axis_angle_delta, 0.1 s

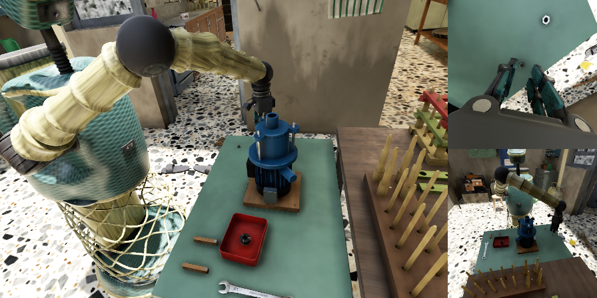R 597 335 72, 0 -1 -100, -65 76 0, 30. Camera 891 -493 597, -42 71 -57, 89 43 -13

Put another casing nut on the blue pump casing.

position: 0.0 0.0 -1.7; rotation: 0.13 -0.04 -0.99 0.1; gripper: 2.2
